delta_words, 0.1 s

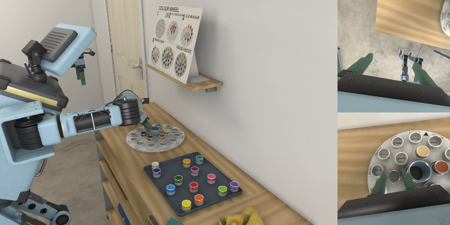R -130 676 1425, 47 81 36, 61 0 -79, 42. L -494 453 1580, 0 100 0, 44 0 -90, 110. Base. Camera 717, -1 39 92, 100 4 0

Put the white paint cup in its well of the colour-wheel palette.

R up 34 near 1 tipaway 0 L right 0
